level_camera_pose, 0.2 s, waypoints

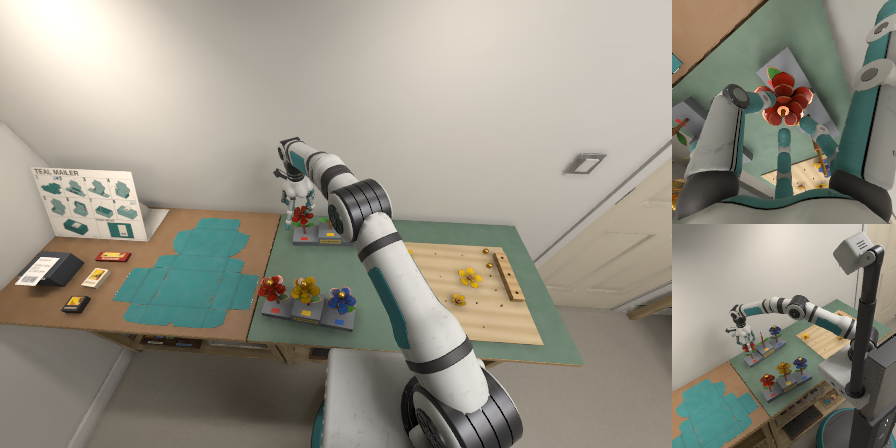R -133 698 673, 0 100 0, 100 0 0, 43, tips 0 -29 147, 113 -37 129, 17 24 147, -17 24 147, -112 -37 130. Base. Camera 894, 0 76 64, 100 0 0
R467675418500600500600500500043t500500500i500500500m500500500r500500500l500500500 B500500500

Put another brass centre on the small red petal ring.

R467671418500600500600500500032t500505500i499500501m497496500r503495500
